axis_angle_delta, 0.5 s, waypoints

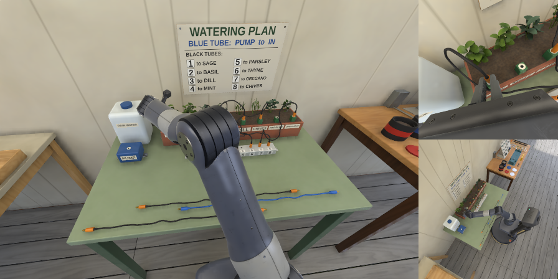R 695 264 159, 70 -14 -70, -19 -98 1, 12. Base. Head -6 41. Camera 25 146 609, 75 -8 -66, -10 -100 0

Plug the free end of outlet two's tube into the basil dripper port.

position: -0.1 0.0 -0.9; rotation: -0.97 -0.25 0.01 0.5; gripper: 0.0
base: 0.0 0.0 0.0
